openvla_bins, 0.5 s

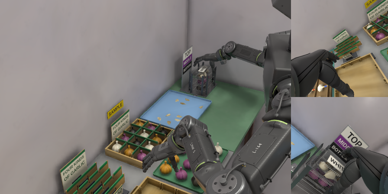R 312 -146 2003, -23 75 62, -84 -47 27, 81, tips 12 -16 100, 18 94 101, 3 95 102, -11 96 99, -23 94 82. L 52 232 1230, 3 86 51, 98 9 -20, 81, tips 13 10 103, 18 -89 104, 3 -90 105, -11 -90 102, -24 -88 86. Base. Camera 1033, -3 -86 -52

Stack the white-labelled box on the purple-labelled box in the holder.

150 122 70 128 128 128 255 128 128 128 127 129 128 128 128 128 128 128 128 128 128 128 128 128 128 128 128 128 255 128 128 128 128 128 128 128 128 128 128 128 128 128 128 128 128 128 128
